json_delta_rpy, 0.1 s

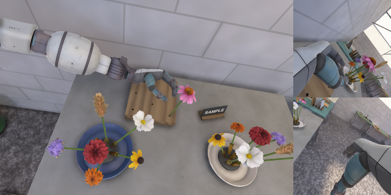R 690 68 1270, 0 0 -100, 100 0 0, 119, tips 21 -14 152, 30 130 154, 6 130 155. L 795 772 1011, 82 -57 -10, -57 -82 4, 36, tips 22 -30 153, 30 -86 154, 6 -86 155. Base. Camera 744 377 1567, -5 53 -85, 94 31 14

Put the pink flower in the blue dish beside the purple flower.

{"left": {"position": {"x": 4.9, "y": -3.6, "z": -0.2}, "grip": 0.28, "thumb": {"thumb_x": -0.9, "thumb_y": -1.9, "thumb_z": 0.0}, "index": {"index_x": -1.0, "index_y": 1.0, "index_z": 0.0}, "middle": {"middle_x": 0.0, "middle_y": 2.0, "middle_z": 0.0}}}
